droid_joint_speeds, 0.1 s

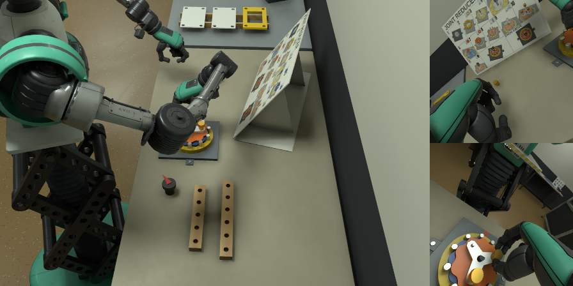R joints 62 17 -76 74 100 -95 -102, 375 -1 83, -3 1 -100, -92 39 4, 15, tips 16 31 124, 23 62 125, 6 60 124, -10 40 65, -21 39 58. L joints 86 83 -114 126 43 -37 45, 396 259 99, 0 0 -100, -94 34 -1, 11, tips 17 -28 106, 17 -66 108, 6 -44 74, -10 -40 66, -21 -39 59. Torso joints 363. Base. Camera 141 -1041 1051, 21 67 -72, 95 -30 0

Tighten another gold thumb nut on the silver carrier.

[-0.32, 0.74, 0.17, 0.90, -0.09, 1.27, 1.63, 1.00, 0.000, 0.000, 0.000, 0.000, 0.000, 0.000, 0.000, 0.000, 0.000, 0.000, 0.000, -0.011, 0.006, 0.000, -0.011, -0.02, 0.00, -0.01, -0.03, -0.01, 0.04, 0.00, 0.88, 0.000, 0.000, 0.000, 0.000, 0.000, 0.000, 0.000, 0.000, 0.000, 0.000, 0.000, 0.000, 0.000, 0.000, 0.000, 0.008, 0.000, 0.000, 0.00]
